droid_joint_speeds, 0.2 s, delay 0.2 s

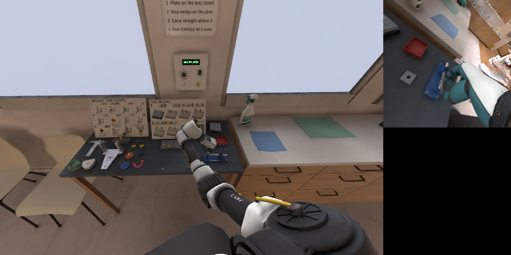R joints 33 3 62 -33 -109 106, 488 -356 91, 0 0 -100, -43 -90 0, 20, tips 15 30 124, 24 65 125, 6 65 125, -10 40 66, -21 39 60. Torso joints 458. Base. Head -26 41. Camera 69 -39 729, 68 -32 -66, -43 -90 0

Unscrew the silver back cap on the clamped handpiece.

[0.34, 0.06, -0.82, 0.42, 0.14, 0.87, 0.79, 0.000, 0.000, 0.000, 0.000, 0.000, 0.000, 0.000, 0.000, 0.000, 0.000, 0.000, 0.000, 0.000, 0.000, 0.000, 0.000, 0.000, 0.000, 0.00, 0.00, 0.00]
